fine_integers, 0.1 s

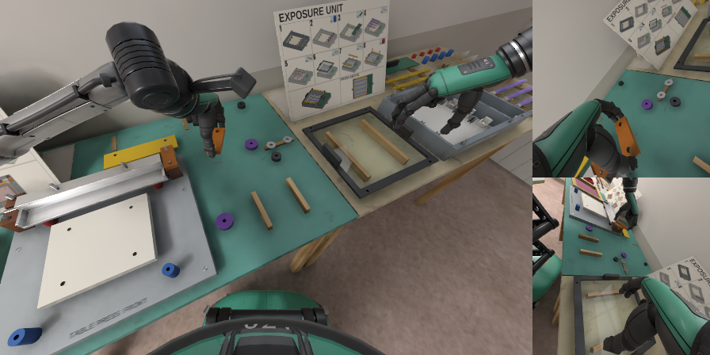R 481 -338 159, 1 0 -100, 26 97 0, 82, tips 15 -2 124, 24 95 125, 7 95 125, -10 40 66, -21 39 59. L 461 112 141, 0 -1 -100, -100 1 0, 70, tips 14 -4 125, 23 -88 125, 6 -88 125, -10 -43 56, -22 -42 51. Base. Head 0 46. Camera 144 0 440, 57 0 -82, 0 -100 0
48070,-33810,15879,4122,31082,-5,8169,1513,-165,12426,2395,9525,12518,674,9482,12538,-1018,4031,6572,-2125,3916,5918,46121,11249,14082,22073,-22250,55,6970,1434,-356,12453,2328,-8821,12515,599,-8831,12491,-1016,-4289,5603,-2202,-4197,5071,0,0,0,11,8077

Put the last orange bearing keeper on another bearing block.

48076,-33835,15868,4146,31069,-29,8193,1518,-159,12428,2390,9522,12514,671,9519,12534,-1033,4056,6498,-2096,3926,5923,46146,11234,14099,22062,-22282,-3,5413,1535,-2407,12351,2322,-7821,12516,596,-7832,12404,-1028,-4314,5593,-2154,-4168,5088,2,0,0,11,8070
